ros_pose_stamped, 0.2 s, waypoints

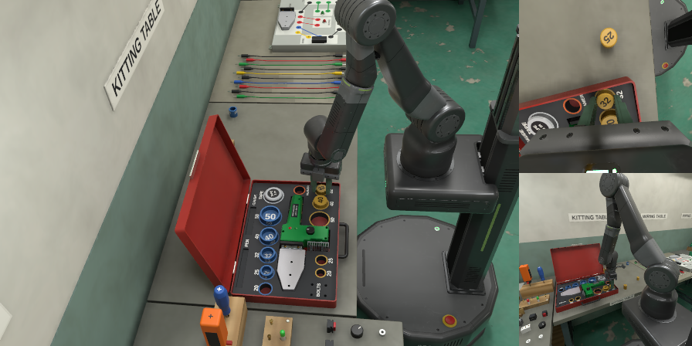R 362 92 38, 0 0 -100, -98 18 0, 31. Base. Camera 313 1118 1191, 15 -68 -72, -99 -12 -9
pose: {position: {x: 0.3618, y: 0.0921, z: 0.0384}, orientation: {x: 0.642, y: -0.767, z: 0.000, w: 0.000}}
gripper: {position: 0.0308}
base: {forward: 0.0000, left: 0.0000, turn_left: 0.000}

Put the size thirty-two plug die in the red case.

pose: {position: {x: 0.3622, y: 0.0926, z: 0.0380}, orientation: {x: 0.642, y: -0.767, z: 0.003, w: -0.003}}
gripper: {position: 0.0448}
base: {forward: -0.0001, left: 0.0001, turn_left: 0.000}
